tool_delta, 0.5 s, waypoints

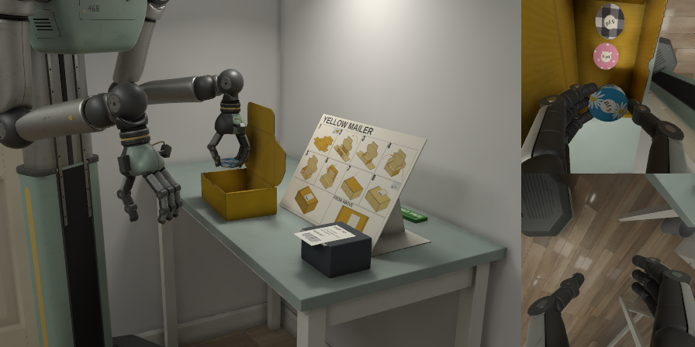R -230 381 1078, 15 98 -9, 89 -18 -42, 72, tips 0 -46 145, 23 43 147, 0 44 147, -23 44 147. L -94 399 1598, -3 100 1, -93 -3 -37, 53, tips 0 36 145, 23 -24 146, 0 -34 146, -23 -27 146. Base. Camera 526, 0 27 96, 100 0 0

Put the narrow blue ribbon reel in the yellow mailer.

R501500500500500500499t500500500i500501500r500500500 L499495543500500500485t500489498i500507498m500505499r500505499 B500500500
